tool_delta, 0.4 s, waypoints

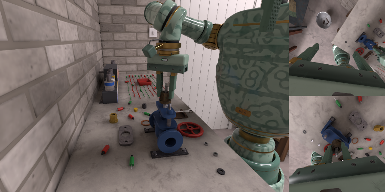R 66 158 444, -1 100 0, -88 -1 47, 27. L 198 -22 174, 0 100 0, -48 0 87, 110. Base. Camera 334, 0 35 94, 100 0 0

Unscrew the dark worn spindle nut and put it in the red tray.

R497502425500500523489 L500500500 B500500500
